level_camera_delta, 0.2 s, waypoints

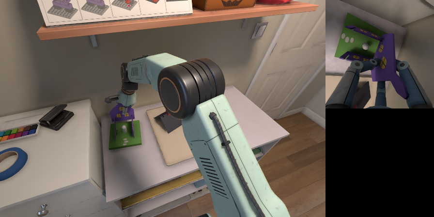R -201 538 529, -31 95 9, -9 -12 99, 0, tips 0 -6 144, 6 7 145, -3 8 144. Base. Camera 676, 0 70 71, 100 0 0

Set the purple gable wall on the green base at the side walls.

R498513499500500499527t500522485i473481475m524480477 B500500500
